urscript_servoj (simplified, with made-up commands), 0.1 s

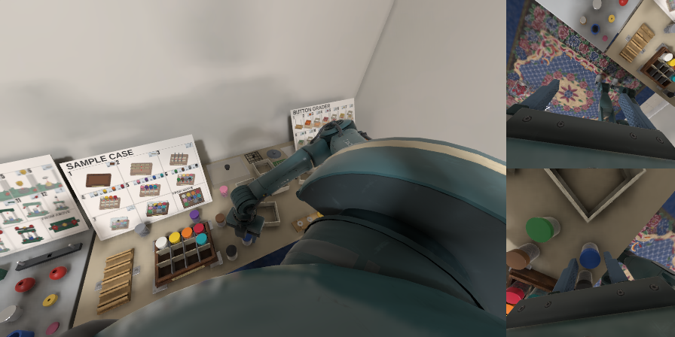R joints 60 61 -101 123 -125 69 -42, 297 -233 829, -1 0 -100, -92 -40 0, 48. L joints -26 115 32 117 111 -83 38, 373 338 1128, 0 0 -100, 0 -100 0, 110. Torso joints 471. Base. Head -45 43. Camera 88 -59 1405, 52 -52 -68, -71 -71 0
right: servoj([1.0409, 1.0561, -1.7674, 2.1551, -2.1802, 1.1992, -0.7390])
right: rq_move(143)
left: servoj([-0.4485, 1.9993, 0.5530, 2.0440, 1.9429, -1.4545, 0.6612])
left: rq_move(0)
set_torso([0.471])
set_base([0.000, 0.000, 0.0000])
set_head([-0.7834, 0.7501])

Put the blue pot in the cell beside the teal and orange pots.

right: servoj([1.0350, 1.0524, -1.7696, 2.1478, -2.1869, 1.1932, -0.7380])
set_base([0.000, 0.000, 0.0003])
